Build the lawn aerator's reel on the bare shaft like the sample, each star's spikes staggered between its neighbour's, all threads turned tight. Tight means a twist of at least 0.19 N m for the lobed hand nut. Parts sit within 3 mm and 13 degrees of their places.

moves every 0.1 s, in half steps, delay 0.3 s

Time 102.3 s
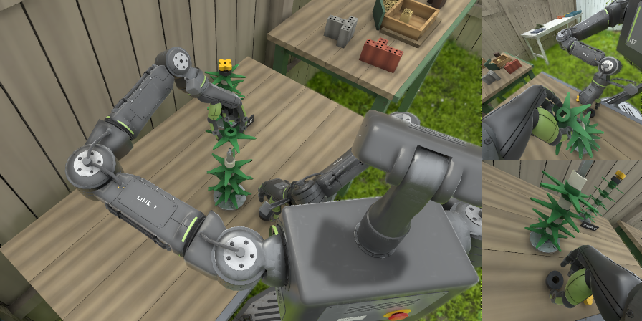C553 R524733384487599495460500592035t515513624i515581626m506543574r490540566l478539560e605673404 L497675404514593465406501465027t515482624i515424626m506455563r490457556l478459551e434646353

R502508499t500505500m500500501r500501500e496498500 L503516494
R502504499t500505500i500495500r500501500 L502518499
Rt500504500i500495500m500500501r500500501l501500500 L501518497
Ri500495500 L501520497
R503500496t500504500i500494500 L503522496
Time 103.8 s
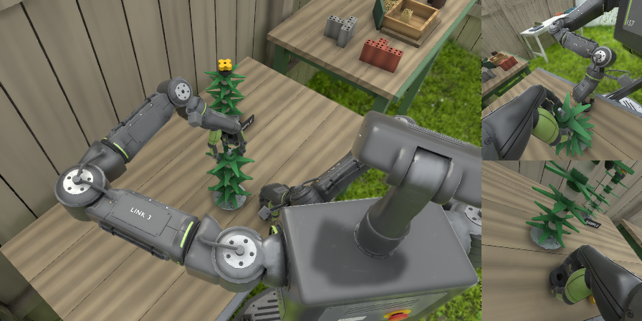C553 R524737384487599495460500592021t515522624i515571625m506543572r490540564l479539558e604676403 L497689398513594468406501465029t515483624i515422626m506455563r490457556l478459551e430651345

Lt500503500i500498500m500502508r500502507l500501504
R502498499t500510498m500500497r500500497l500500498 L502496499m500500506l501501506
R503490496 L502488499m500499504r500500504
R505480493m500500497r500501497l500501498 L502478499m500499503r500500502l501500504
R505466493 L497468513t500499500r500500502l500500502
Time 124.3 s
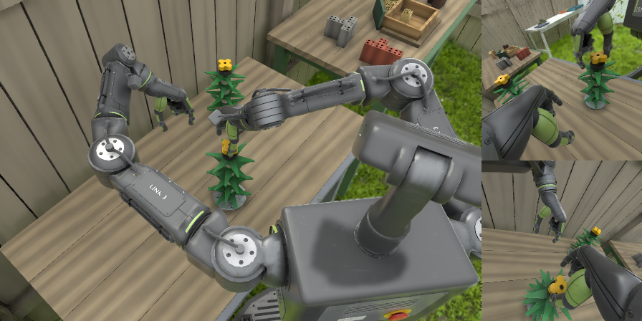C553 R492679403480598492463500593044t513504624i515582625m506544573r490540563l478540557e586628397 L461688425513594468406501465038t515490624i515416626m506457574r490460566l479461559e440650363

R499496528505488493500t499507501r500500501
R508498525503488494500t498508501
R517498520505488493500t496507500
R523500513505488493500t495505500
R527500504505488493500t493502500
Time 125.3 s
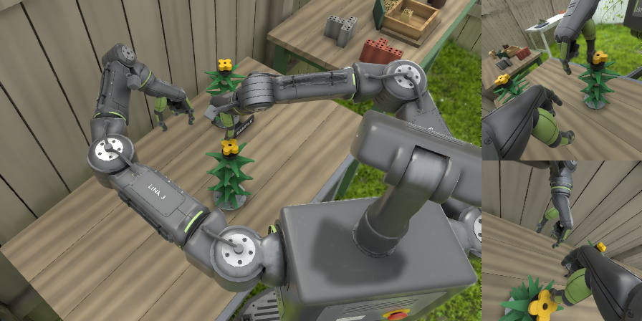C553 R492679412494600497445499583035t516514625i515585625m506544574r490540566l479539559e586628397 L461688425513594468406501465038t515490624i515416626m506457574r490460566l479461559e440650362

R499498464501488497500t502492500
R491498466500488500500t504493500
R483498471500488500500t505495500e486498494
R476498476500488500500t507497500e480498492
R474498484501488502500t507500501
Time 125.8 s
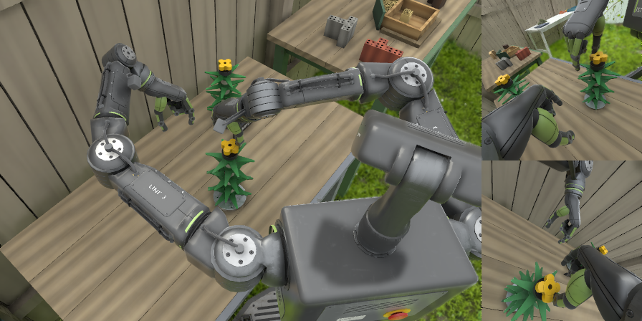C553 R495679405500600500435500576041t509508624i515585625m506544574r490540566l479539559e588627397 L461687425513594468406501465038t515490624i515416626m506457574r490460566l479461559e440650362

R471498492501488502500t507502501
R472498503500490500500t506504501
R476498510498490501500t505507501
R481498516499488503500t503509501
R490498521501488502500t501509500
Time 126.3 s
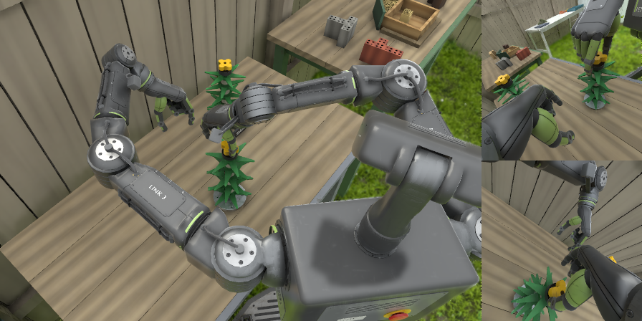C553 R488679400500600501426500567049t515500624i515585625m506544574r490540566l479539559e582628396 L461687425513594468406501465038t515490624i515416626m506457574r490460566l479461559e440650362

R499498523503488501500t498509500
R506498524500488500500t497507500
R515498521500490500500t495505500
R523498518500488500500t494503500
R529498508500488500500t493499500
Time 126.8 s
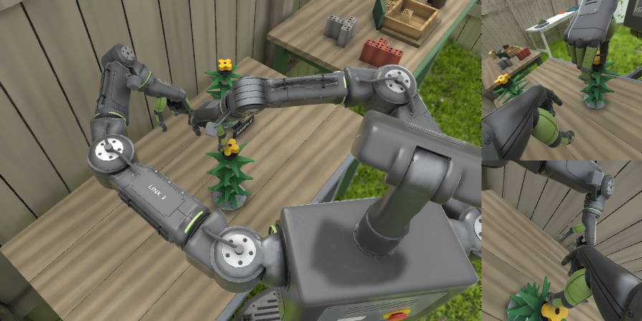C553 R484679405500600500419499559041t521508624i515585625m506544574r490540566l479539559e582632397 L461688425513594468406501465038t515490624i515416626m506457574r490460566l479461559e440650362

R531500500500488500500t493497500
R530500489500488500500t494494499
R528500481500488500500t496492499
R522498473500488500500t499491500
R515498468500488500500t502490500e510496502
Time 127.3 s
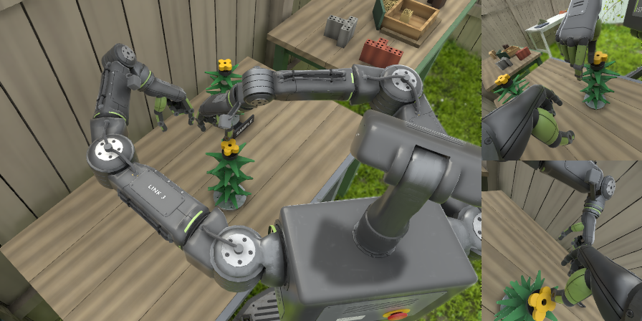C553 R488679408500600500414500551034t515515624i515585625m506544574r490540566l479539559e587633399 L461688425513594468406501465038t515490624i515416626m506457574r490460566l479461559e440650362

R507498469500488500500t504492500e504496500
R502498474500488500500t506494500
R498498479500488500500t506496501
R499498485500490500500t506498501
Rt506500501
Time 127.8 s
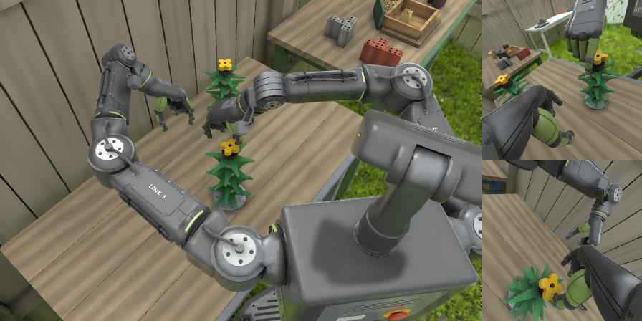C553 R492679403500600500409499541043t510507623i515585625m506544574r490540566l479539559e592633401 L461687425513594468406501465038t515490624i515416626m506457574r490460566l479461559e440650362

Rt506503500
Rt505504500
R501498497t504505500
Rt503506501
R500498496500498500500t503507501
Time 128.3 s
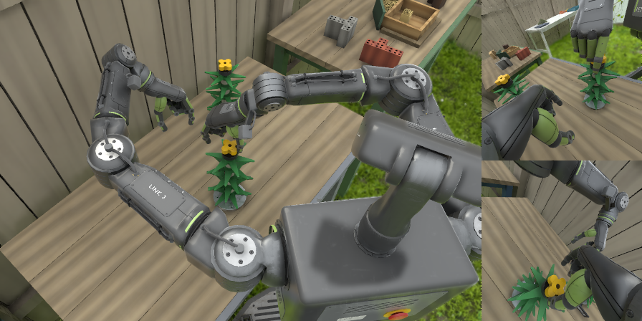C553 R492679400500600500406500534048t514502624i515585625m506544574r490540566l479539559e592634401 L461688425513594468406501465038t515490624i515416626m506457574r490460566l479461559e440650362

R498498492500494500500t503507501
R494498489500490500500t503507500
R490498485501488502500t502507500
R485498483501488502500t502508500
R477498485500490500500
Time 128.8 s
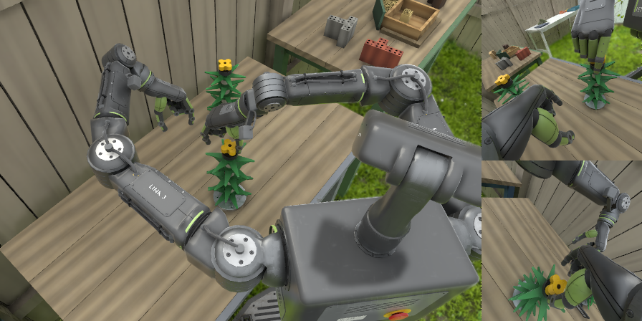C553 R492679399500600500405500532045t516504624i515585625m506544574r490540566l479539559e591634401 L461687425513594468406501465038t515490624i515416626m506457574r490460566l479461559e440650362

R472498490500490500500t502508500
R472498499501488502500
R477498507499488503500t500507500
R482498514498488501500e483504493
R490498519500488500500e487498493
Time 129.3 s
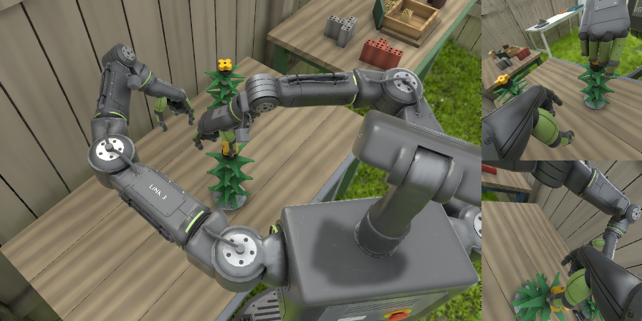C553 R486679396500600500402500521042t519507624i515585625m506544574r490540566l479539559e585637400 L461688425513594468406501465038t515490624i515416626m506457574r490460566l479461559e440650362

R498498522503488501500t497501500e489500497
R505498522500488500500t496499500e500506500
R515498521500488500500t495496500
R523498518500488500500t495495500
R528500510500488500500t495493500
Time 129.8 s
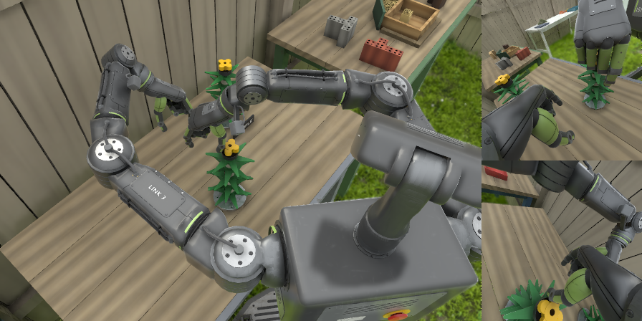C553 R482679400500600500400500509035t521514624i515585625m506544574r490540566l479539559e582638399 L460688425513594468406501465038t515490624i515416626m506457574r490460566l479461559e440650362

R532500501500488500500t496491500
R535500493502486499500t498489500e523492506
R532500483500488500500t500488500e522484504
R526500473500488500500t503489499e520490503
R518498470500488500500
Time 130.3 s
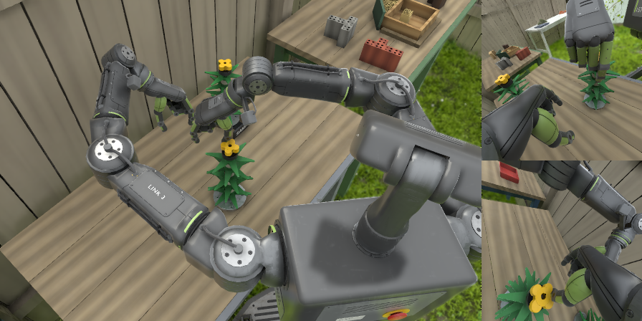C553 R486679403499600500400499500035t514515624i515585625m506544574r490540566l479539559e586640401 L460688425513594468406501465038t515490624i515416626m506457574r490460566l479461559e440650362

R510498468500488500500t505495500
R503498467500488500500t505499500
R494498467500490500500
R485498472500490500500t504504501
R479498477500488500500t503506501
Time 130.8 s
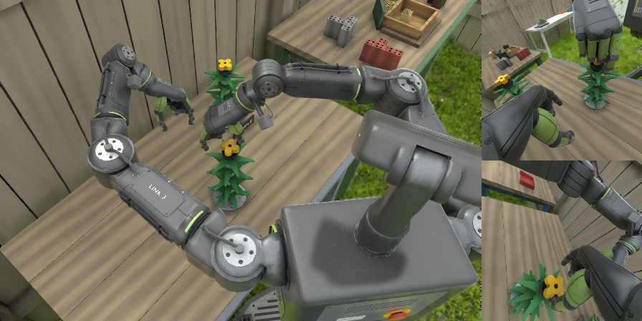C553 R491679398499600500401499488048t513501623i515585625m506544574r490540566l479539559e591638401 L461687425513594468406501465038t515490624i515416626m506457574r490460566l479461559e440650362

R477498485500488500500t503507501
R477498494500488500500t502510501e469502489
R477498503500488500500t500511500e469498487
R480498513500488500500t498511500e469500487
R486498521501488502500t496508500e475506491
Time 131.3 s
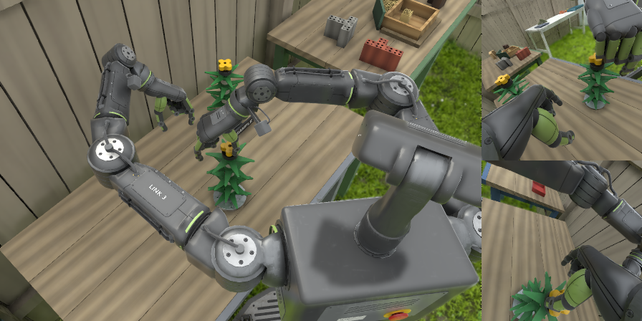C553 R487680391500600500403500476050t520500624i515585625m506544574r490540566l479539559e584639400 L461687425513594468406501465038t515490624i515416626m506457574r490460566l479461559e440650362

R495498525501488502500t496505500e481510494
R504498525501488502500t495502500e487512497
R513498525500488500500t495499500e495508498
R520500521500488500500t495496500e503502501
R528500515500488500500t495493500e509498504
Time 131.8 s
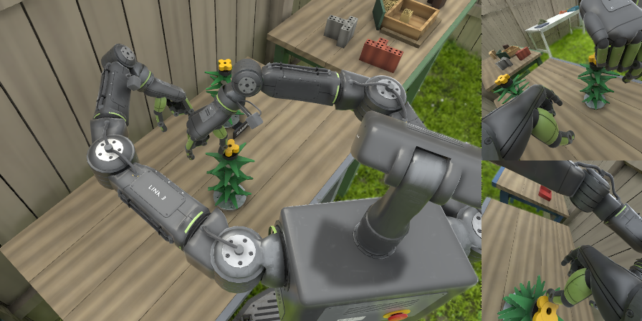C553 R482679394500600500406500466037t521513624i515585625m506544574r490540566l479539559e579640398 L460688425513594468406501465038t515490624i515416626m506457574r490460566l479461559e440650362

R534500509500488500500t497491500e517498507
R536500500500488500500t499489500
R534498491500488500500t503488500
R529498483500490500500t505491500
R522498482500490500500t505503501i500497500
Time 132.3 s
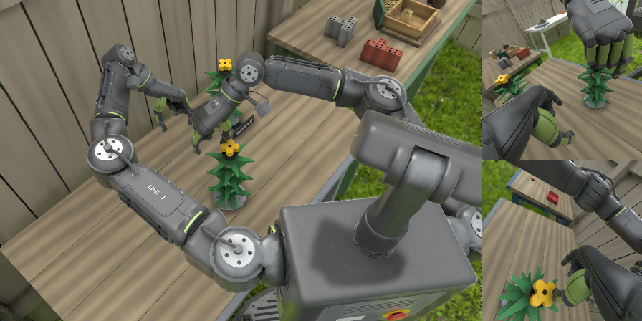C553 R487680399499600500411499455035t511514624i515585625m506544574r490540566l479539559e582640399 L460688425513594468406501465038t515490624i515416626m506457574r490460566l479461559e440650362

R518498486500488500500t504512500i500492500m500500499r500501499l500500499
R516498492500488500500t504518499i501487499m500500497r500500497l500500497
R513498495500488500500t504521498i501485498
R510498497500490500500t505515499i501493499m500500497r500500497l501500497
R505496497t505514499i501495500m500500497r500500497l501501498
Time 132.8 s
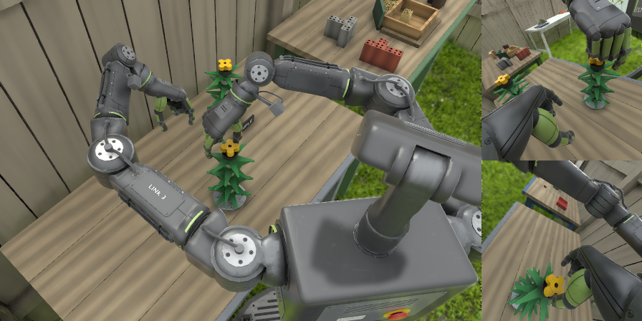C553 R493680396499600500416499446040t511508624i515582625m506544574r490540566l479539559e586641400 L461687425513594468406501465038t515490624i515416626m506457574r490460566l479461559e440650362

R504496498t504509500i500502501m500500497l501501498
R502496499t504512499i500498500m500500497r500500497l500500498
R503498501t504507499i500502500m500500497l500500498
R504498500t503510498i500498499m500500497r499500497l500500498
R507498501t503506499i500502500m500500497r499501497l500501498
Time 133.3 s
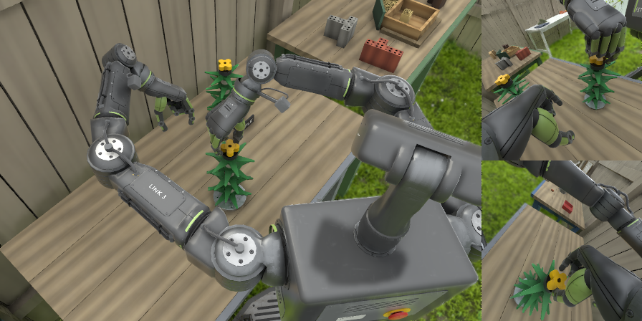C553 R495680397500600500420500441023t512518624i516569624m506544569r491540561l479540555e586642401 L461688425513594468406501465038t515490624i515416626m506457574r490460566l479461559e440650362

R510496502t503509499i500498500m500500497
R510496502i500498500m500501498l500501499
Rt503516497i501487498r500501499l500501499
Ri501485497m500501499r500502499
Rt502515497
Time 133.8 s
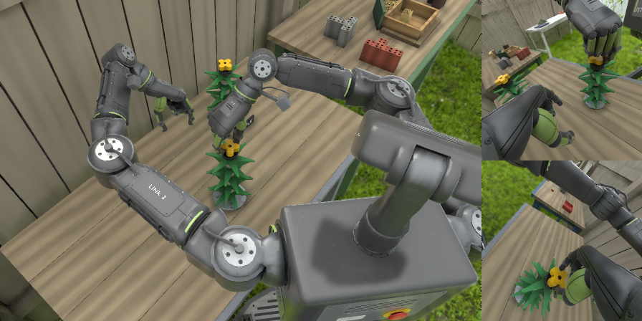C553 R496680399500600500420500441018t514524623i516570624m506544564r490541557l479541552e587643401 L460688425513594468406501465038t515490624i515416626m506457574r490460566l479461559e440650362

Rt502516496i501486496
R502498499500508500500
R502498499500528500500
R502498499500544500500t502514497i502488497e531474504
R502498499500550500500t501508499i501494499r500501499
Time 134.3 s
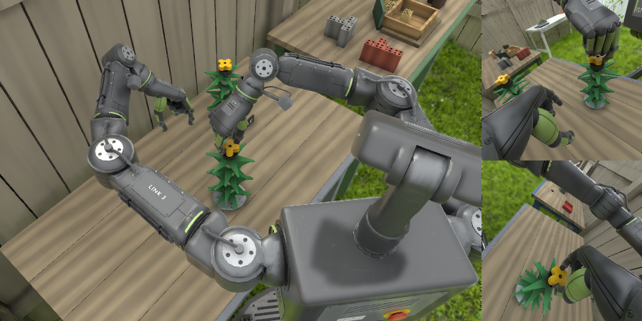C553 R497680399500600500420499441015t514526624i516567625m506545563r490542556l478542551e587643401 L461687425513594468406501465038t515490624i515416626m506457574r490460566l479461559e440650362

R502498499500552500500t501506499i500496499r500501500
R501498497500552500500
R502500499500548500500m500500501e514450488
R502500499500538500500
R502498499502530499500i500495499
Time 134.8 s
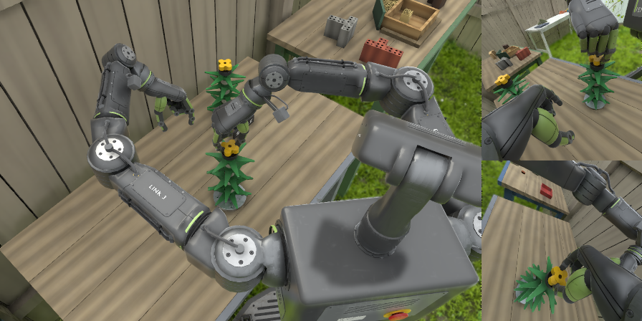C553 R497680399500600500402499479016t514526624i516568625m506545563r490543556l478542551e596633401 L461688425513594468406501465038t515490624i515416626m506457574r490460566l479461559e440650362

R502498499500526500500t503509498i500493499
R502500499500526500500t504511498i501491498
R503500501500528500500t505513497i501490497m500500499
R504500500500526500500t506515497i501488497
R504500500500526500500t506517496i500487497e494482489
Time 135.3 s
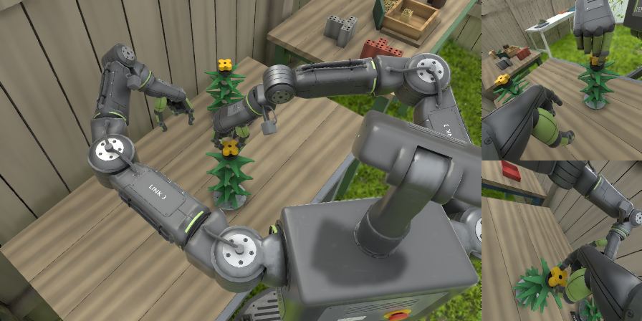C553 R496679398499600500400500510016t511525624i516568625m506545563r490543556l478542551e597623398 L461688425513594468406501465038t515490624i515416626m506457574r490460566l479461559e440650363

R503498501502524499500t507517496e493494495
R503498501502518499500t508516496
R503500501500514500500e496502500
R503500501500512500500
R503500501500510500500e496504500
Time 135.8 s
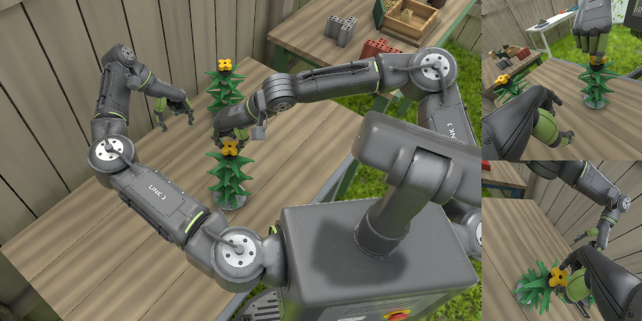C553 R496679398500600500405500531015t510526624i517567625m506545563r490543556l478542551e596619396 L461688425513594468406501465038t515490624i515416626m506457574r490460566l479461559e440650363

R503500501502510499500e494504501
R502498499500500500500t510517496e497500499
hold
hold
hold
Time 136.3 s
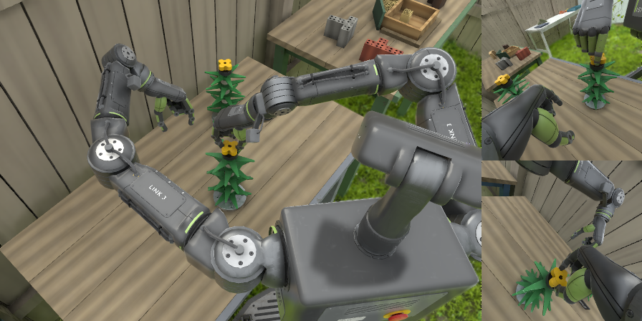C553 R496679398499600500408499538015t510526624i517567625m506545563r490543556l478542551e596620396 L461687425513594468406501465038t515490624i515416626m506457574r490460566l479461559e440650363

hold
R504498498500504500500
R502498499500508500500t511517496e496504502
Re495506503
hold
hold
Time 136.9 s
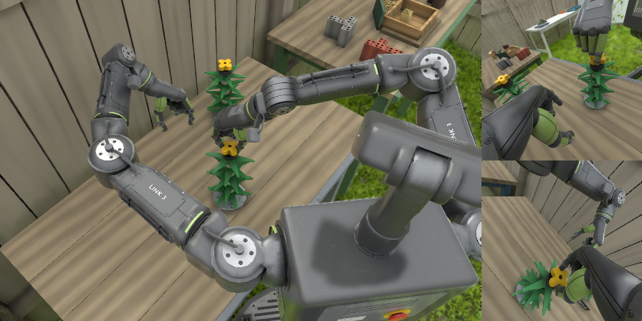C553 R496679398499600500407499537015t510526624i516567625m506545563r490543556l478542551e596619396 L461688425513594468406501465038t515490624i515416626m506457574r490460566l479461559e440650363

Rt506509498i500494498
Rt499500500i500499500
Rt500498500i500502500
Rt500496500i500504500
Rt503491500i500509500m500499503r500499502l500499501
R504498498t505491500i499511500m500499507r500500504l501497503
Rt504495500i499506500m500498507r500499504l500499504
Rm500499507l500499503
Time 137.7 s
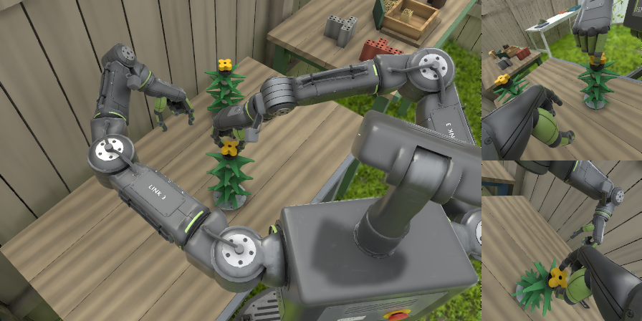C553 R496679398499600500408499539021t510522624i517570625m506545563r490543556l478542551e595620396 L461688425513594468406501465038t515490624i515416626m506457574r490460566l479461559e440650363

R503492496t501501500i499499500m500500505r500497504l500501504
R503484496r500498504l501499504e499506503
R505470497m500501502r500499504l501499504e503510505
R511460499r500500502e509506504
R529456499r500500502
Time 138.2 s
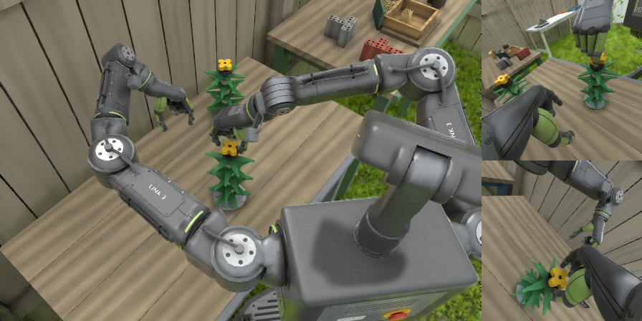C553 R496679398499600500408499539030t514516624i515578625m506543573r490541562l478540556e596620396 L461688425513594468406501465038t515490624i515416626m506457574r490460566l479461559e440650362

R552462496
R576470494
R596472493
R596476493
R585480494e577494492
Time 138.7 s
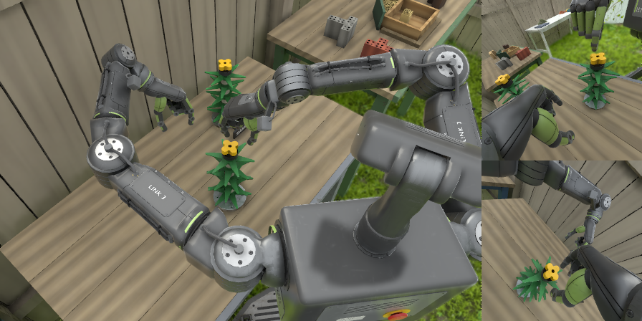C553 R506669398499600500408499539030t514516624i515577625m506544574r490540566l479539559e607618397 L461688425513594468406501465038t515490624i515416626m506457574r490460566l479461559e440650362

R563484495
R540488495
R522494495
hold
hold
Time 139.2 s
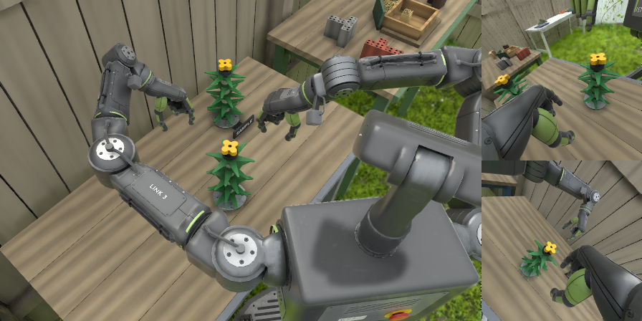C553 R525664397499600500408499540030t514516624i515577625m506544574r490540566l479539559e624617396 L461687425513594468406501465038t515490624i515416626m506457574r490460566l479461559e440650362

hold
hold
hold
hold
hold
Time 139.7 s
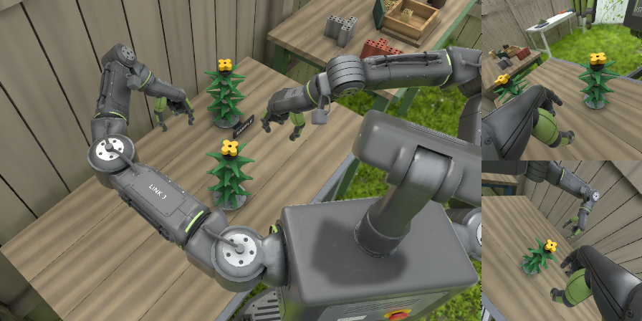C553 R527664397499600500408499539030t514516624i515577625m506544574r490540566l479539559e626617395 L461688425513594468406501465038t515490624i515416626m506457574r490460566l479461559e440650362

hold
hold
hold
hold
hold
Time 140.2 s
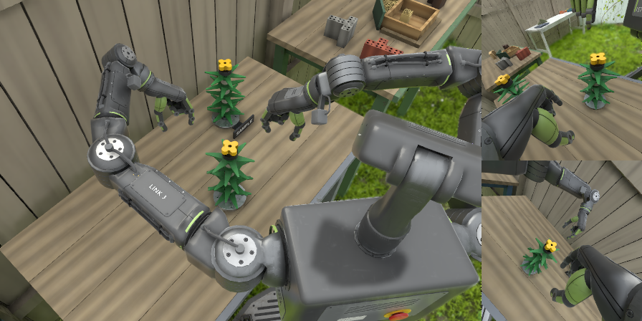C553 R527664397499600500408499539030t514516624i515577625m506544574r490540566l479539559e626617395 L461688425513594468406501465038t515490624i515416626m506457574r490460566l479461559e440650362

done
